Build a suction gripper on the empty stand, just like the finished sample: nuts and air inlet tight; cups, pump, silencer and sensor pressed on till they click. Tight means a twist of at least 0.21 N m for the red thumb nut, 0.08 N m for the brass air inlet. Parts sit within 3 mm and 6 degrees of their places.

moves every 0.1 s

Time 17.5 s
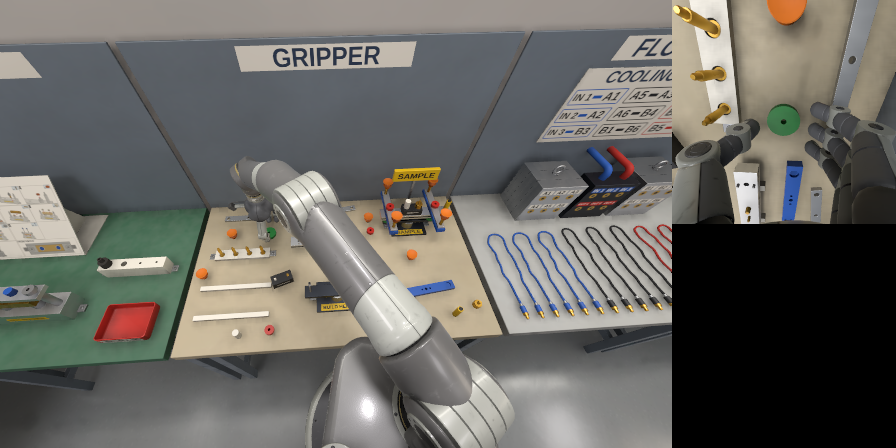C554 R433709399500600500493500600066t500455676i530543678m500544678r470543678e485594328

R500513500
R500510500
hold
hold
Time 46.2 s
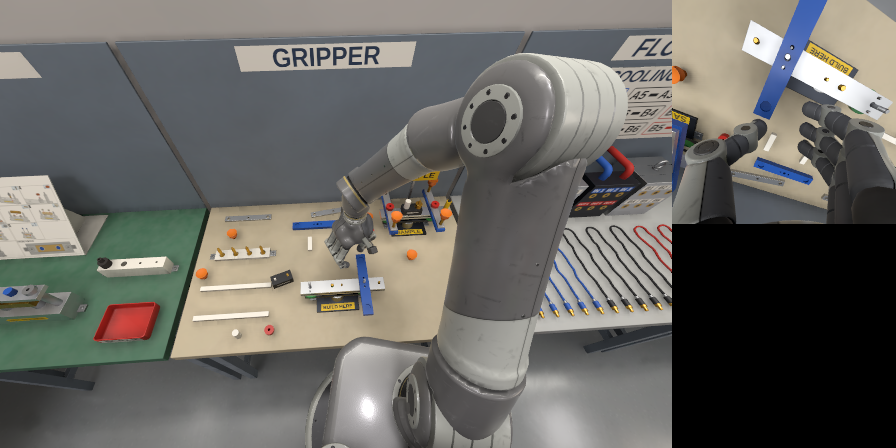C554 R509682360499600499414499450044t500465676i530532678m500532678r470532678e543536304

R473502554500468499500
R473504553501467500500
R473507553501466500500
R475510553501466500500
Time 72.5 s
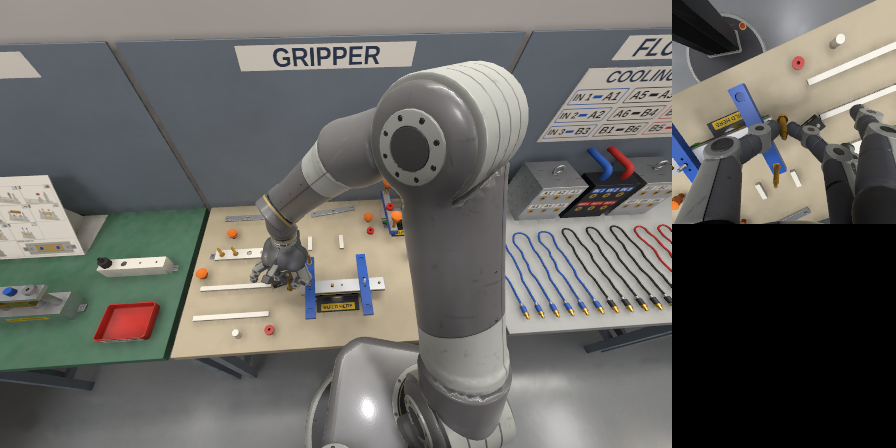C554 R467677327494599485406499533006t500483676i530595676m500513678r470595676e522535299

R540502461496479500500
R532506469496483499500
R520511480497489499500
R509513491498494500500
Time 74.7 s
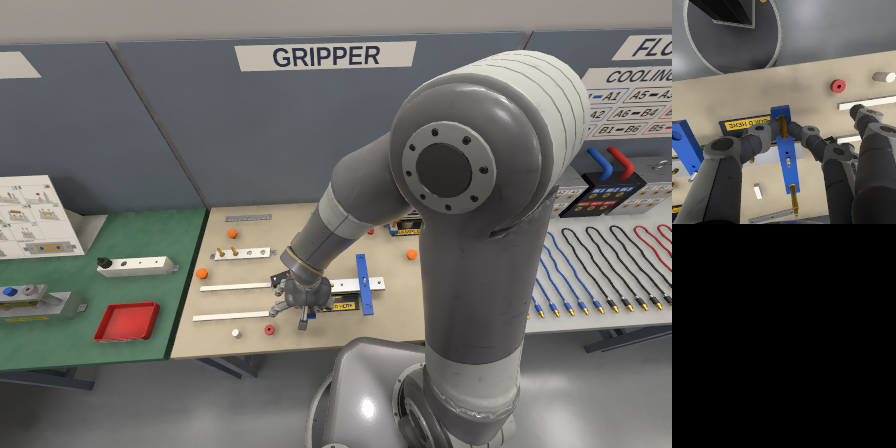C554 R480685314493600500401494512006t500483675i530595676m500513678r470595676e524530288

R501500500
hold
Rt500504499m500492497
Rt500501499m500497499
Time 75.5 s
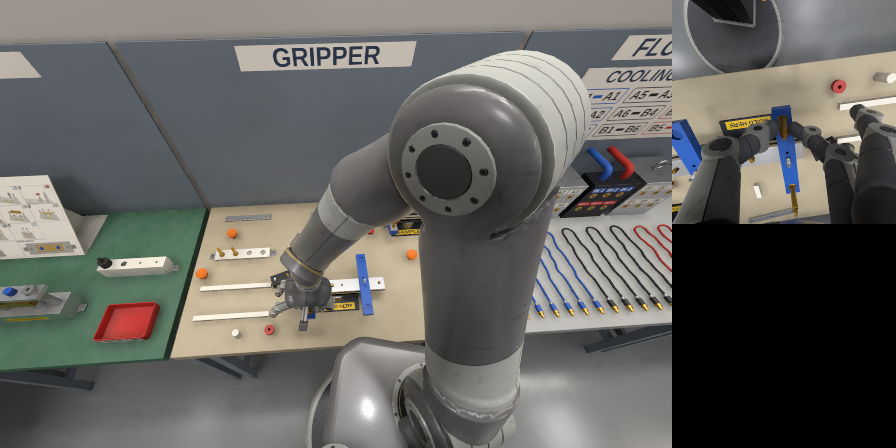C554 R480686314494600500401494511012t500481676i530595676m500516679r470595676e524530288

Rt500492500i500515492m500508500r500515492
Rt500495500i500520489r500519489
Ri500520488r500519489
Ri500515489r500515489
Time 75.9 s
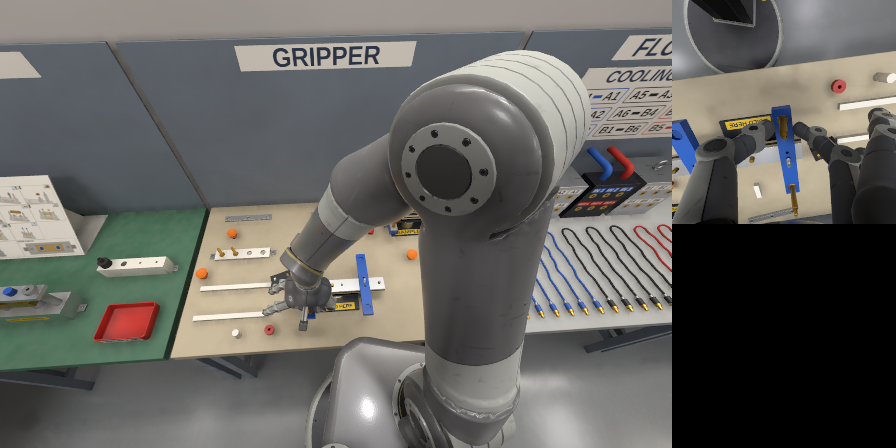C554 R480686314494600500401494511024t500475676i530615665m500523679r470614665e524530288

R500498500i500511491m500501499r500511491
R500491500500501500500r500508493
R498482501500504500500
R490471508500512500500i500502498
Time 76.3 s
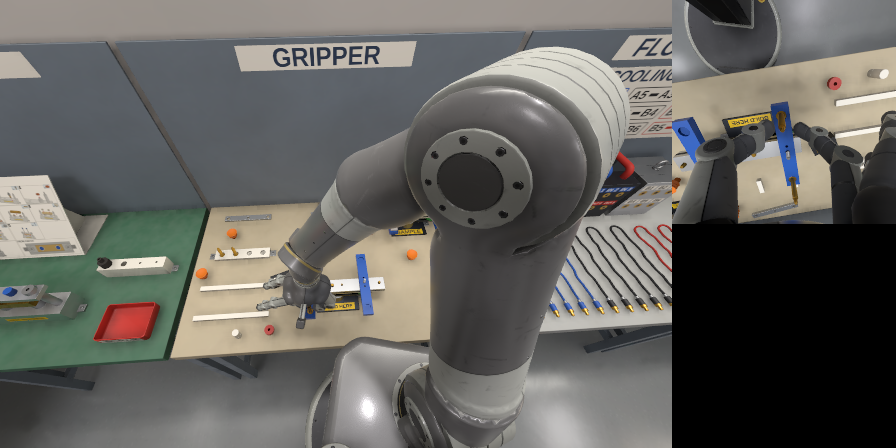C554 R479680315494600501401494516025t500475676i530623658m500523678r470624658e526528284

R480466516500520499500
R467476527499528499500r500501499
R456490536499533499500
R451499540499537499500
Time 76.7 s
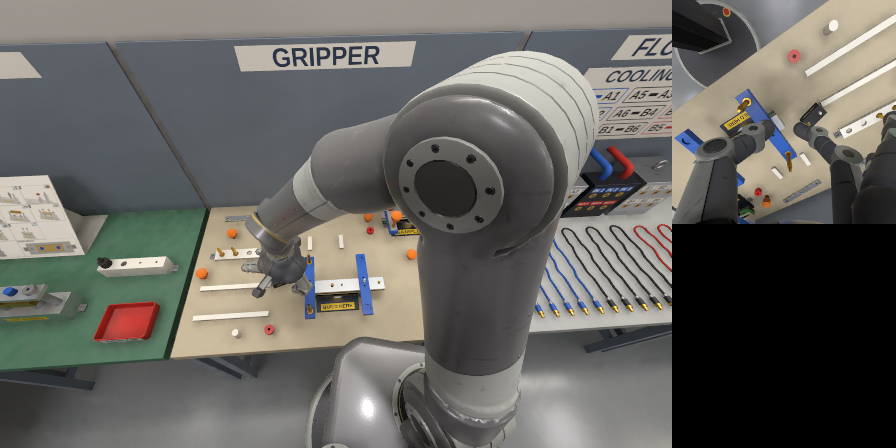C554 R464671327496600502418495557025t500475676i530624657m500523678r470624657e522529284

R450501539500540499500
R451501538500541499500
R452501539500541500500
R452504540500542500500e458528516
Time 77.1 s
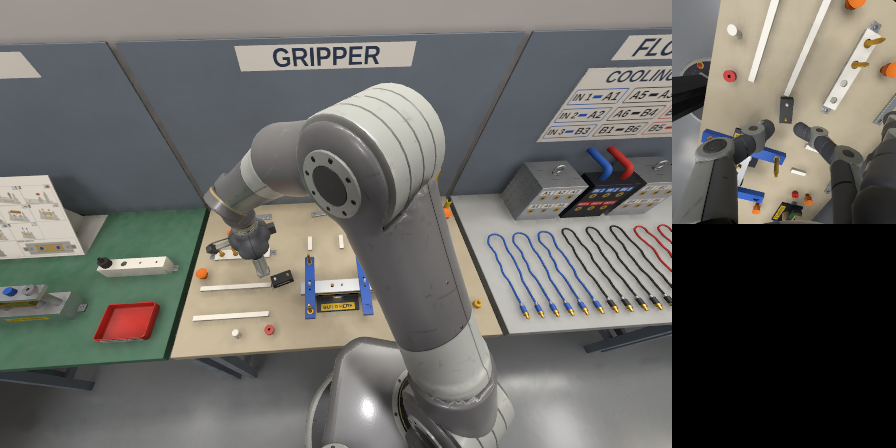C554 R442672344499600502468498595025t500475676i530624657m500523678r470625657e506539295

R452506539500542500500
R452509539500541500500
R453512539500540501500
R455517537501537501500
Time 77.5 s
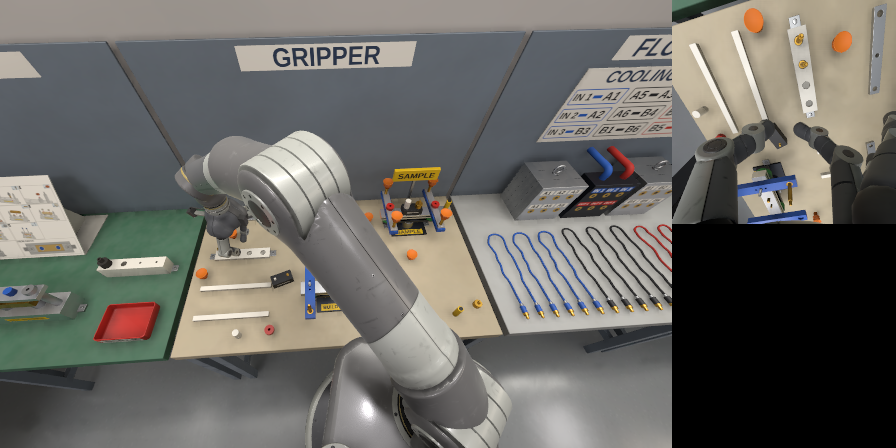C554 R424675359501600500523499597025t500475676i530624657m500523678r470625657e487556303

R458523535501534501500
R464532529501531501500
R472540524500527502500
R483537515501518502500
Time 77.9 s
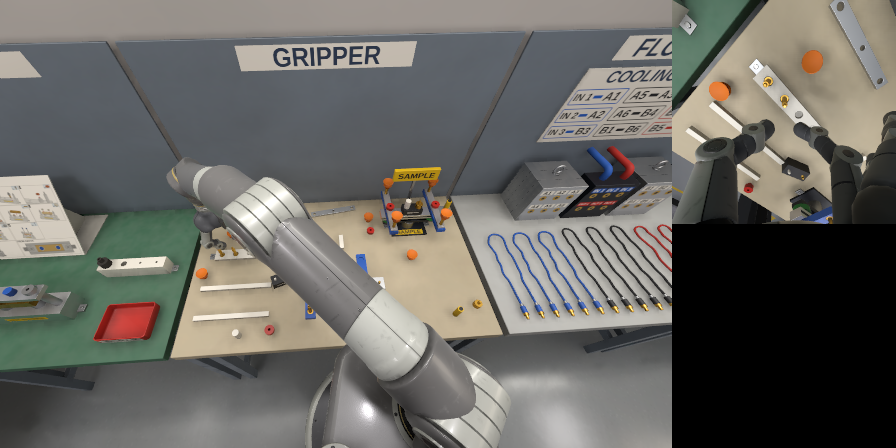C554 R408690373501600499568500574025t500475676i530624657m500523678r470625657e473580310

R494528507501510501500
R499515501501504501500
hold
hold
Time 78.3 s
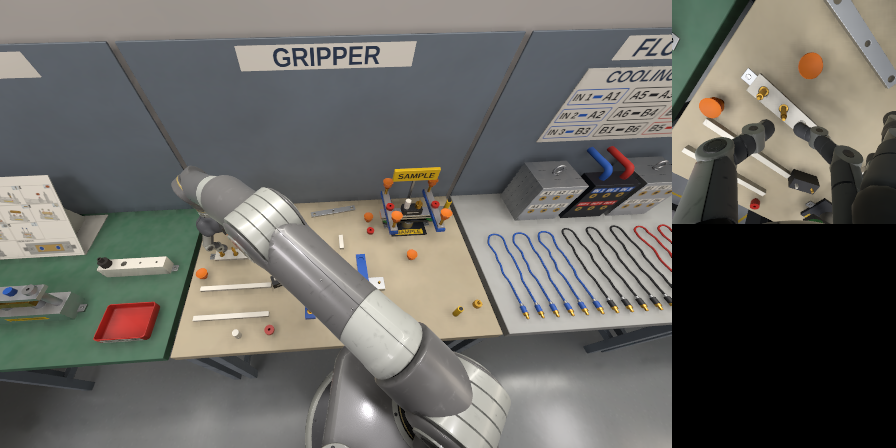C554 R407696374501600500572499569025t500475676i530624657m500523678r470625657e471587311

R500499500500500501500
R500500500
R500506501
R500512500
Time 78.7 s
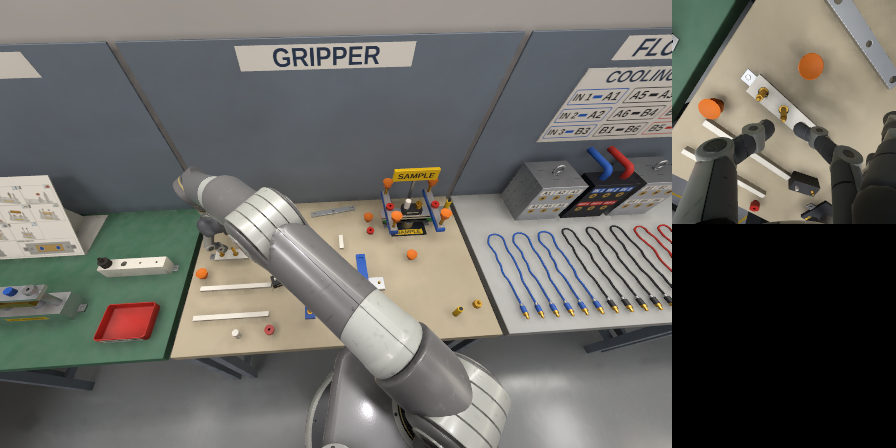C554 R406697374500600500572500569025t500475676i530624657m500523678r470625657e471587312

R500515500
R500514500
R500514501
R500514501
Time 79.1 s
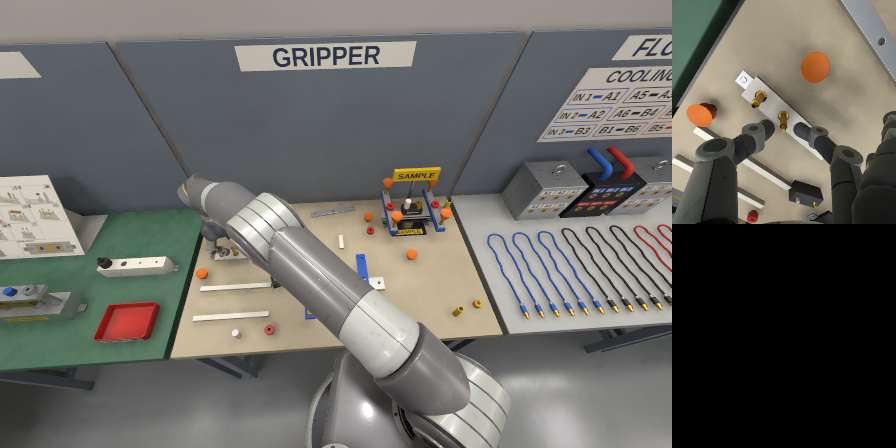C554 R406703374500600500572500569025t500475676i530624657m500523678r470625657e470591313

R501513500
R500510500
R500505500
hold
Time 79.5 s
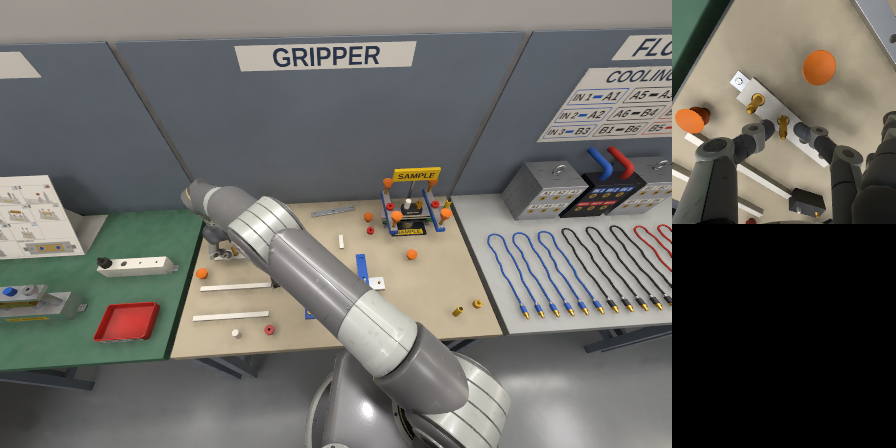C554 R406708374500600500572500569025t500475676i530624657m500523678r470625657e470594313

hold
Rt500503500m500497500
Rt500505500m500496500
Rm500496500
Rt500505500m500496500
Rt500505500m500496500
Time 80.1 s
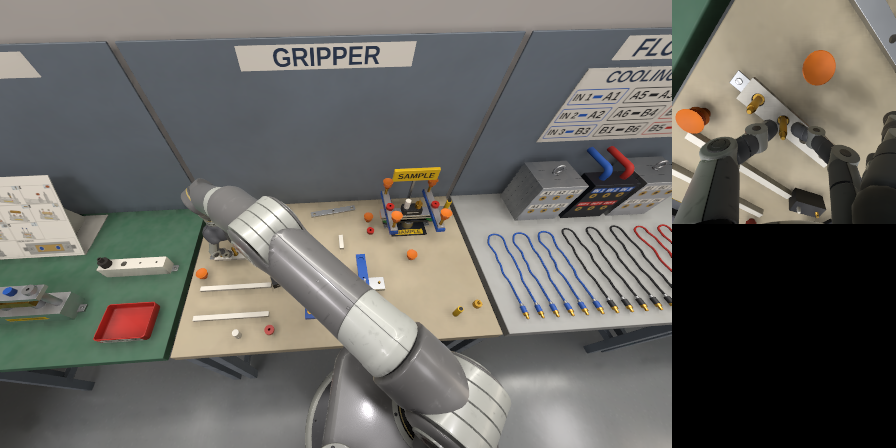C554 R406708374500600500572500569016t500480676i530624657m500519678r470625657e470594313

Rt500505500m500496500
Rt500505500m500496500
Rt500505500m500496500
Rt500501500m500499500
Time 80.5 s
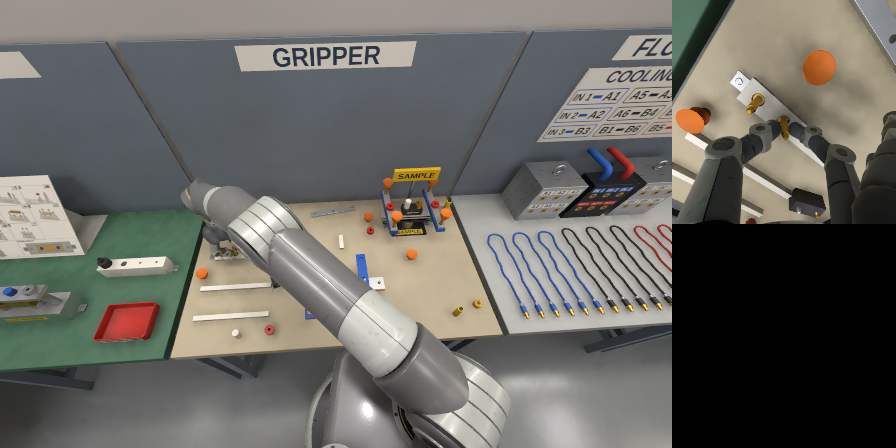C554 R406708374500600500572500569008t500484676i530624657m500516678r470625657e470594313

Rt500503498i500497503m500494497r500497503
Rt500505497i500493506m500491496r500493506
R501495500i500493506r500493506
R501488500t500506498i500492506r500492506
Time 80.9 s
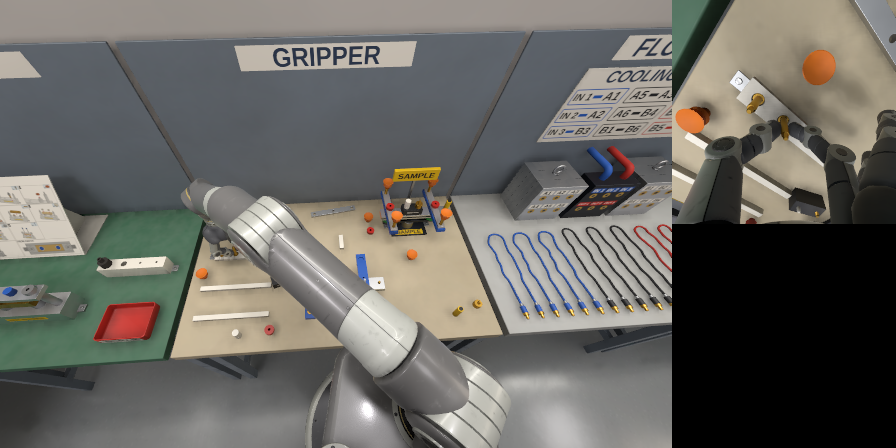C554 R406707374500600500572500569007t500485675i530619662m500515677r470619661e470593313

R502479500500501500500i500492506r500492506
R505472499500502499500i500492506r500492506
R515467497499503499500t500505498i500492505r500492505
R527465496499504499500i500492505r500492505
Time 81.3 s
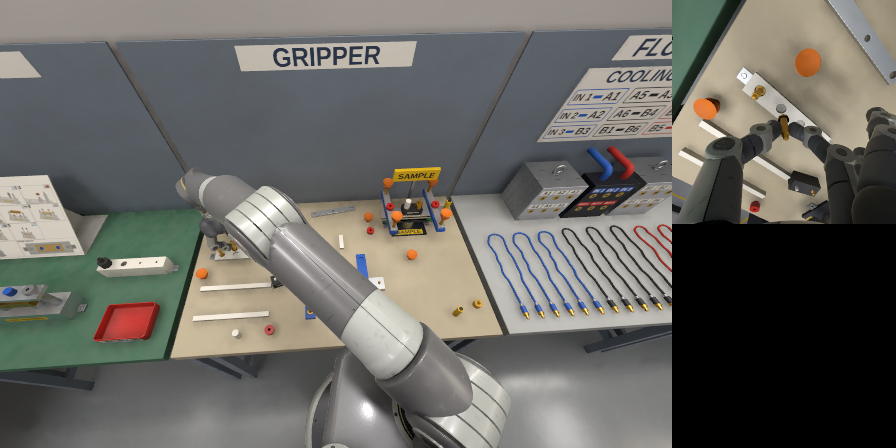C554 R409696374501600500574500567006t500485675i530610668m500515677r470610668e473584311

R541468495498505498500i500492505r500492505
R551473493497506498500i500492505r500492505
R556479493497507498500i500493504r500492504
R559483493497508498500
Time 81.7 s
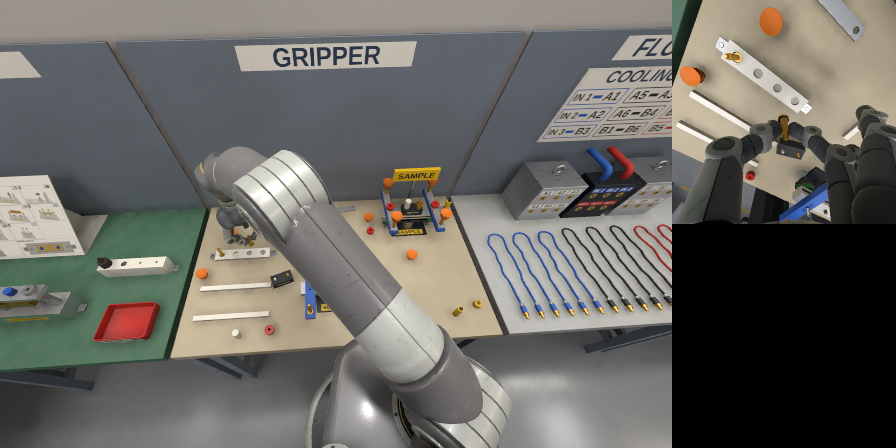C554 R430684371502600497580500560006t500485675i530600674m500515677r470600674e483564308

R560487492497508497500
R560490492496508497500i500498500r500497501
R560492492496509497500
R561494492496509497500i500498501
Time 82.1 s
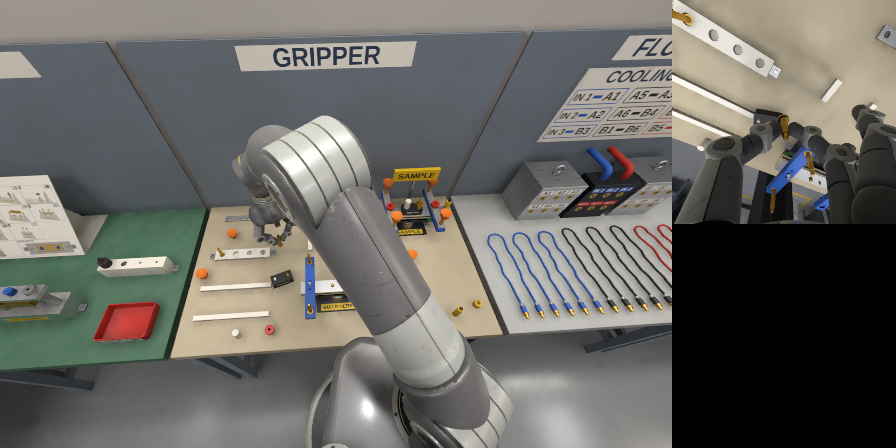C554 R456679367504600492587500550006t500485675i530597675m500515677r470595676e495551305

R561495492496509498500
R560496492496508498500
R561497493496508498500
R561498492497508498500
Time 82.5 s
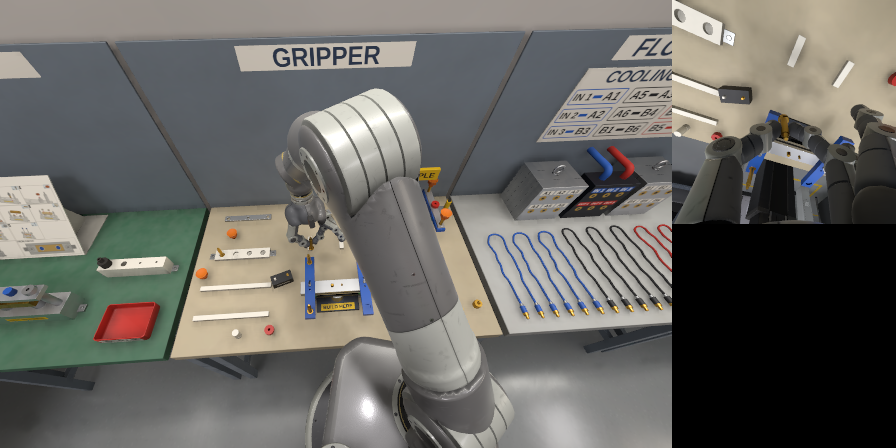C554 R479677364505599487592501540006t500485675i530596676m500515677r470595676e506544303

R561499492497508498500
R559500492496507498500
R557502493497506498500
R553504493498505499500
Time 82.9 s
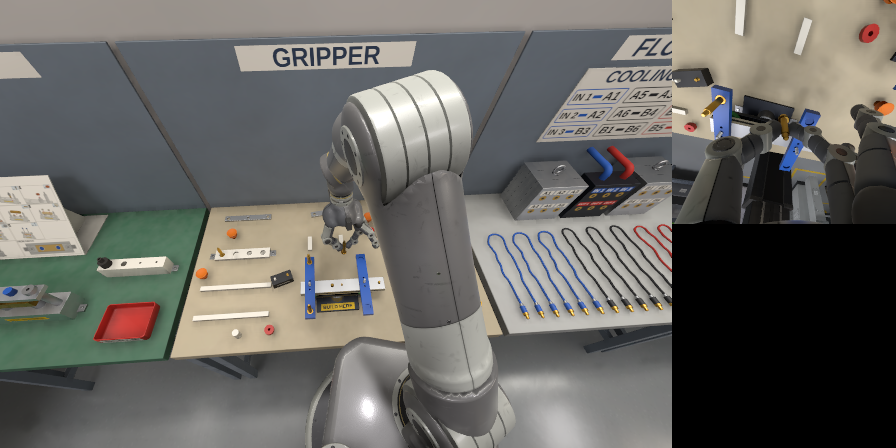C554 R508677360505598482596500528006t500485675i530596676m500515677r470595676e515540303

R540508494498504499500
R524512496
R509511499499501499500
R502508500
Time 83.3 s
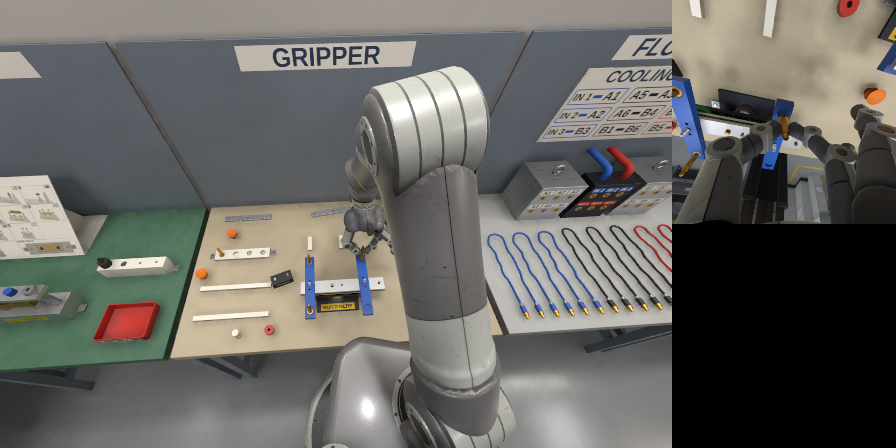C554 R520682358504598480597501524006t500485675i530596676m500515677r470595676e519540306

R500504500
hold
hold
R498500499501500499500
